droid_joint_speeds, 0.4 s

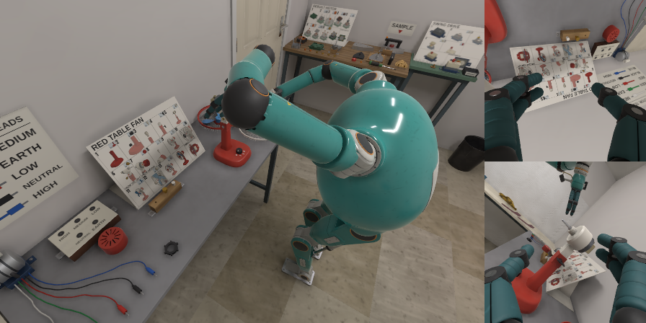R joints 74 68 -80 83 26 71 89, 501 -130 223, -1 96 28, 64 -21 74, 90, tips 0 -54 146, 12 53 147, -12 53 147. L joints 141 70 -95 121 -95 96 162, 498 218 357, 52 36 -78, -7 92 39, 69, tips 0 47 146, 12 -40 147, -12 -39 147. Torso joints 433. Base. Camera 88 746 796, 34 -61 -71, -86 -51 2

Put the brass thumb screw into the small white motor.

[0.00, 0.00, 0.00, 0.00, 0.00, 0.00, 0.00, 0.29, 0.000, 0.000, 0.000, 0.000, 0.000, 0.000, 0.000, 0.000, 0.000, -0.46, 0.34, -0.14, -0.79, 0.39, -0.35, -0.12, 0.64, 0.000, -0.034, 0.000, 0.000, 0.017, 0.000, 0.000, 0.017, 0.000, 0.001, 0.000, 0.000, 0.000]
